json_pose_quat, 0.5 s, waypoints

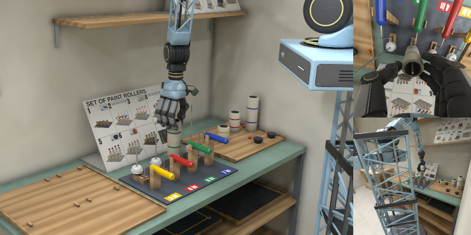R 507 -369 191, 2 0 -100, 60 80 1, 52, tips 0 -37 176, 30 32 178, 0 38 178, -30 32 178. Base. Camera 507 1262 750, 0 -95 -32, -100 0 1
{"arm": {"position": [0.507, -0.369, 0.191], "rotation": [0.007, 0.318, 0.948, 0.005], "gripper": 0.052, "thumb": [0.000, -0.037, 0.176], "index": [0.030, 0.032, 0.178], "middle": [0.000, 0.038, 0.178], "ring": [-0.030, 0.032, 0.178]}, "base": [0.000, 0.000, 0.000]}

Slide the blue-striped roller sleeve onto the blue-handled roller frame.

{"arm": {"gripper": 0.071, "thumb": [0.000, -0.046, 0.176], "index": [0.030, 0.044, 0.178], "middle": [0.000, 0.047, 0.179], "ring": [-0.030, 0.044, 0.178]}}
